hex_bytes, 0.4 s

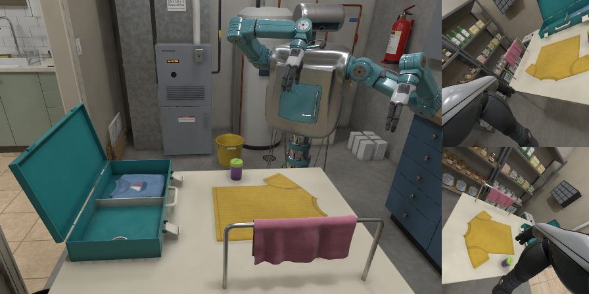R 285 295 1146, 0 100 0, -52 0 -85, 96, tips 15 -12 123, 21 106 124, 4 106 125. L 616 385 984, 0 100 0, 52 0 86, 96, tips 15 12 123, 21 -106 124, 4 -106 125. Base. Camera 1477, 1 45 89, 100 -1 0

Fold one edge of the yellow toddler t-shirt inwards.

8008008008008008000008008008008008008008008008008008008008008008000008008008008008008008008008008C84F7938
